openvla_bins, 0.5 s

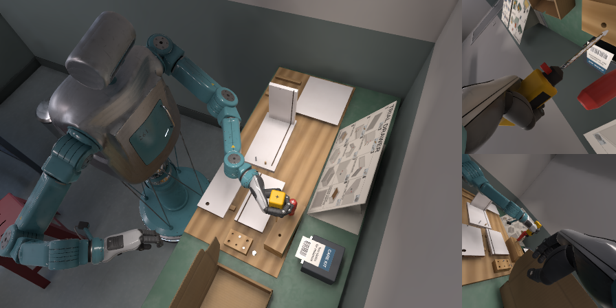R -223 255 892, 51 36 78, 83 -45 -34, 23, tips 15 28 124, 24 66 125, 6 66 125. L 185 148 939, 98 9 -16, 16 -82 54, 0, tips 20 -55 100, 21 -52 114, 5 -42 99. Base. Camera 1172, -11 -51 -85

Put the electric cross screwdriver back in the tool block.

128 128 128 128 128 128 61 128 128 128 128 128 128 128 128 128 135 159 128 130 140 148 0 128 128 128 128 128 128 128 128 128 128 128 128
